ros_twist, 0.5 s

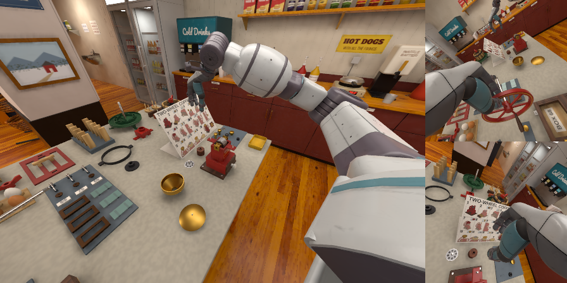R 721 -423 335, 0 0 -100, 98 -18 0, 56, tips 21 20 153, 34 96 155, 9 96 154. L 598 280 357, 2 -5 -100, -45 89 -5, 6, tips 21 -43 153, 32 -69 155, 8 -69 155. Base. Head -41 37. Camera 196 -57 603, 60 -52 -61, -66 -75 0

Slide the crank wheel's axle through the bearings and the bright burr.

right_twist: {linear: {x: 0.000, y: 0.000, z: 0.000}, angular: {x: 0.00, y: 0.00, z: 0.00}}
right_gripper: {position: 0.056}
right_thumb: {thumb_x: 0.000, thumb_y: 0.000, thumb_z: 0.000}
right_index: {index_x: 0.000, index_y: 0.000, index_z: 0.000}
right_middle: {middle_x: 0.000, middle_y: 0.000, middle_z: 0.000}
left_twist: {linear: {x: -0.046, y: -0.230, z: 0.000}, angular: {x: -0.03, y: -0.01, z: -0.07}}
left_gripper: {position: 0.000}
left_thumb: {thumb_x: 0.000, thumb_y: 0.000, thumb_z: 0.000}
left_index: {index_x: 0.000, index_y: 0.000, index_z: 0.000}
left_middle: {middle_x: 0.000, middle_y: 0.000, middle_z: 0.000}
cmd_vel: {linear: {x: 0.000, y: 0.000}, angular: {z: 0.000}}
head: {pan: 0.00, tilt: 0.00}
